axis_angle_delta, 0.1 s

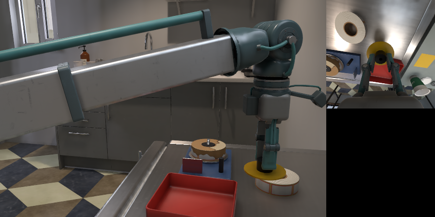R 826 485 115, 0 0 -100, 22 -97 0, 30. Camera 760 -88 346, -23 94 -23, 97 24 -1

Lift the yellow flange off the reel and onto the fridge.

position: 0.8 -1.4 -4.3; rotation: -0.11 -0.06 -0.99 1.3; gripper: 0.1
